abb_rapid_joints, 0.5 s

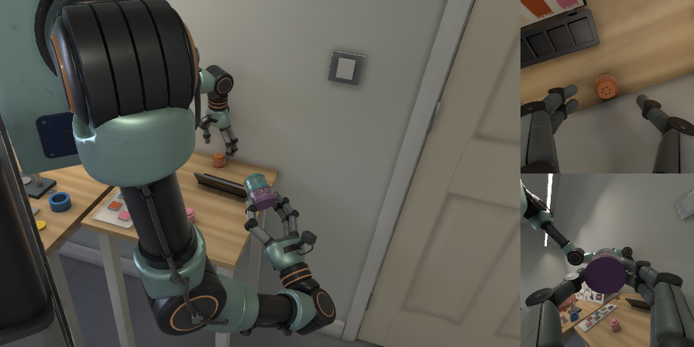R joints 2 -2 54 111 -102 -14, 364 -10 239, 2 90 43, 95 11 -29, 47, tips 0 -36 145, 12 28 146, -12 28 146. L joints 11 27 67 24 -77 -78, 466 468 73, 5 6 -100, -37 93 4, 84, tips 0 51 145, 12 -50 147, -12 -50 147. Torso joints 871. Base. Camera 4 -591 804, 41 70 -58, 88 -46 7
T_ROB_R: MoveAbsJ [2.1,-1.7,54.0,110.7,-101.8,-13.6], vmax, fine, tool0;
T_ROB_R: g_MoveTo 46.6;
T_ROB_R: Set_thumb [0.0,-35.5,145.0];
T_ROB_R: Set_index [11.5,28.2,146.0];
T_ROB_R: Set_middle [-11.5,28.3,146.2];
T_ROB_L: MoveAbsJ [10.7,27.2,67.4,23.9,-76.9,-78.3], vmax, fine, tool0;
T_ROB_L: g_MoveTo 83.6;
T_ROB_L: Set_thumb [0.0,51.0,145.4];
T_ROB_L: Set_index [11.5,-49.5,146.6];
T_ROB_L: Set_middle [-11.5,-49.8,146.5];
Set_torso [870.8];
Set_base [0.0,0.0,0.0];

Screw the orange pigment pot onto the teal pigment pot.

T_ROB_R: MoveAbsJ [2.0,-1.7,54.1,110.6,-101.8,-13.6], vmax, fine, tool0;
T_ROB_R: g_MoveTo 31.7;
T_ROB_R: Set_thumb [0.0,-3.1,134.2];
T_ROB_R: Set_index [11.5,2.2,138.0];
T_ROB_R: Set_middle [-11.5,1.3,137.2];
T_ROB_L: MoveAbsJ [14.5,24.0,55.0,21.3,-68.7,-81.8], vmax, fine, tool0;
T_ROB_L: g_MoveTo 44.4;
T_ROB_L: Set_thumb [0.0,29.4,145.5];
T_ROB_L: Set_index [11.5,-27.8,146.6];
T_ROB_L: Set_middle [-11.5,-27.8,146.6];
